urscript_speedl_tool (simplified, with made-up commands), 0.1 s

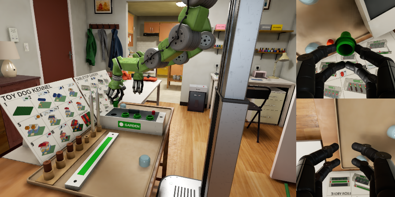R -64 326 1254, 0 100 0, -25 0 -97, 24, tips 18 -20 146, 18 20 147, -18 20 147, -18 -20 146. L -217 346 1095, -18 97 17, -70 0 -71, 31, tips 19 23 146, 18 -24 146, -18 -7 141, -18 6 141. Base. Camera 453, 1 29 96, 100 -3 0

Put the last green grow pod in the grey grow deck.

right: speedl(in_tool([0.000, 0.000, 0.000, 0.00, 0.00, 0.00]), a=5)
right: rq_move(206)
right: set_thumb([0.000, 0.000, 0.000])
right: set_index([0.000, 0.000, 0.000])
right: set_middle([0.000, 0.000, 0.000])
right: set_ring([0.000, 0.000, 0.000])
left: speedl(in_tool([0.052, 0.069, -0.155, 0.00, 0.00, 0.00]), a=5)
left: rq_move(221)
left: set_thumb([0.000, 0.020, 0.006])
left: set_index([0.000, -0.026, 0.011])
left: set_middle([0.000, -0.022, 0.012])
left: set_ring([0.000, 0.028, 0.011])
set_base([0.000, 0.000, 0.00])
